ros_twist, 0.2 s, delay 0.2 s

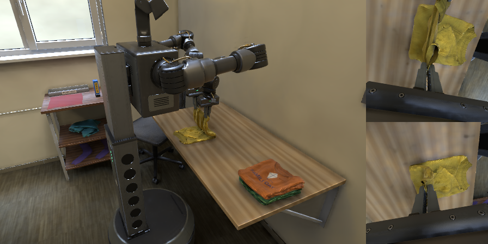R 368 -45 156, 1 11 -99, -100 7 0, 5. L 377 90 157, -1 -15 -99, -100 7 0, 5. Base. Camera -289 -1044 723, 40 80 -45, 89 -46 -1

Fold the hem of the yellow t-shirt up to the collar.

right_twist: {linear: {x: -0.097, y: 0.006, z: -0.076}, angular: {x: 0.00, y: -0.04, z: 0.00}}
right_gripper: {position: 0.006}
left_twist: {linear: {x: -0.092, y: 0.010, z: -0.076}, angular: {x: 0.03, y: -0.04, z: 0.00}}
left_gripper: {position: 0.004}
cmd_vel: {linear: {x: 0.000, y: 0.000}, angular: {z: 0.00}}
